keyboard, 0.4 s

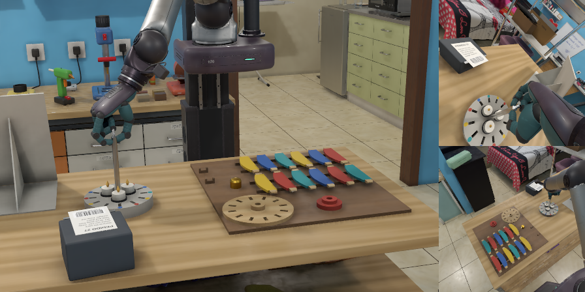R -247 415 1326, 0 100 0, -84 0 -54, 0, tips 14 36 106, 19 58 108, 6 45 63, -10 42 57, -22 41 51. Base. Camera 561, -1 30 95, 100 3 0

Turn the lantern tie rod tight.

> e1 x1 thumb 1 0 -1
